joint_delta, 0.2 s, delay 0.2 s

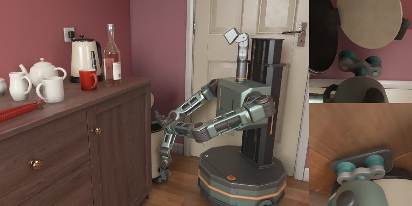R joints 52 22 53 53 35 19 20, 448 -333 12, 12 -26 -96, 92 39 1, 0. L joints 66 -9 87 69 -4 -8 144, 488 -349 526, 7 -100 -1, -23 -3 97, 40. Torso joints 220. Camera 1050 1411 1133, -29 -92 -27, -95 30 -1

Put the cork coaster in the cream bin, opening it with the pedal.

R507542462476444452433500 L549605484670535579536500
